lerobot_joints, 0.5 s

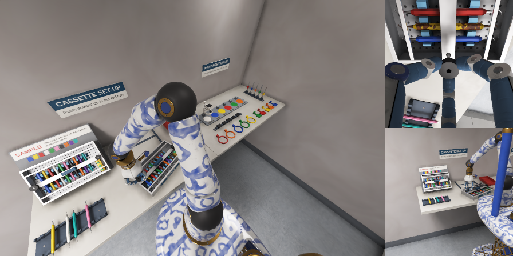R joints 21 25 50 126 -30 41 -117, 396 133 86, 1 1 -100, -97 23 -1, 21, tips 0 -18 146, 16 9 146, -16 9 146. Torso joints 556. Base. Camera 3 99 733, 55 -45 -71, -64 -77 0
{"j1.pos": 21.5, "j2.pos": 25.5, "j3.pos": 49.8, "j4.pos": 125.9, "j5.pos": -30.3, "j6.pos": 40.5, "j7.pos": -117.5, "grip.pos": 15, "thumb_x.pos": 0.0, "thumb_y.pos": -18.3, "thumb_z.pos": 146.0, "index_x.pos": 16.0, "index_y.pos": 9.4, "index_z.pos": 145.5, "middle_x.pos": -16.3, "middle_y.pos": 9.1, "middle_z.pos": 146.2, "t1.pos": 556.2, "forward.pos": 0.0, "left.pos": 0.0, "turn_left.pos": 0.0}

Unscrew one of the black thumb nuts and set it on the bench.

{"j1.pos": 4.2, "j2.pos": 21.4, "j3.pos": 35.7, "j4.pos": 124.9, "j5.pos": -20.1, "j6.pos": 38.7, "j7.pos": -62.7, "grip.pos": 4, "thumb_x.pos": 0.0, "thumb_y.pos": -2.7, "thumb_z.pos": 138.6, "index_x.pos": -2.0, "index_y.pos": -1.0, "index_z.pos": 134.8, "middle_x.pos": 4.2, "middle_y.pos": -3.5, "middle_z.pos": 133.2, "t1.pos": 556.1, "forward.pos": 0.0, "left.pos": 0.0, "turn_left.pos": 0.0}
